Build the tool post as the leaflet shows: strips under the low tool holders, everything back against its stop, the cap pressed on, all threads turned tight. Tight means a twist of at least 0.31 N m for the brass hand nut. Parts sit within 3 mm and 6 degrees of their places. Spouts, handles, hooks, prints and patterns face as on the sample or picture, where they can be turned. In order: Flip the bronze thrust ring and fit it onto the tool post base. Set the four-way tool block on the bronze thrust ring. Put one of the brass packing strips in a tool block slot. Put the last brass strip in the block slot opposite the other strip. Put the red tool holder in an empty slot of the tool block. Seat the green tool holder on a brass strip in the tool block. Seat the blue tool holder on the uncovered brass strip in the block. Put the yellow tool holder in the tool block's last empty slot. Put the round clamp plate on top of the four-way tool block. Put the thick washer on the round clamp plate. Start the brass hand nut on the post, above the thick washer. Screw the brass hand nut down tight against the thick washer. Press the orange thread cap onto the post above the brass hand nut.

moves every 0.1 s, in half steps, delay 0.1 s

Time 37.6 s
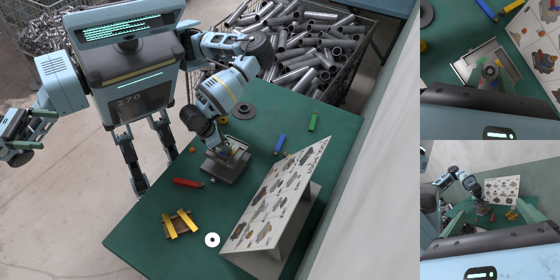C550 R383660399600506495495499400110e312726432 L515720430556582510520499402034e538644469

L496498501e497498497
L496508501e494504492
L496518501e495508490
L498528501e497518489
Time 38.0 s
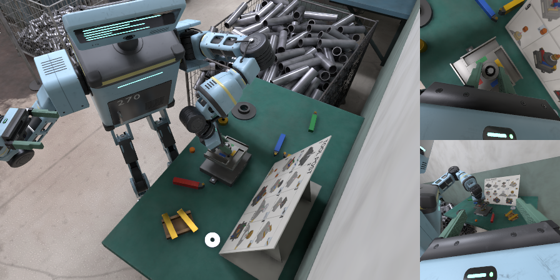C550 R383660399600506495495499400110e312726432 L514723430557582510519499402034e538645468

L498530499e499520489
L496522501e499514491
L496512501e494504492
L496508501e496502493
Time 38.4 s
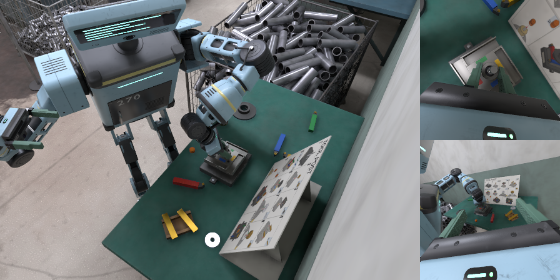C550 R383660399600506495495499400110e312726432 L514730429556582510519499402034e538650466

L499512502500500500510e497502495
L500504500500500500508
hold
hold
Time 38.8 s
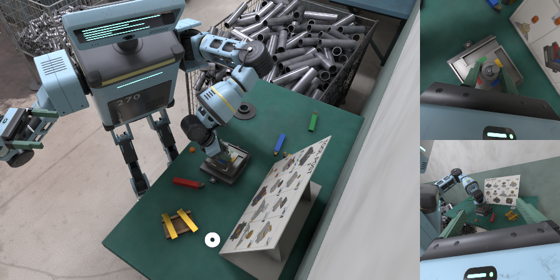C550 R383660400600506495495499400110e312726432 L514732429556582510519499402042e537650465

L499502502
hold
hold
hold
hold
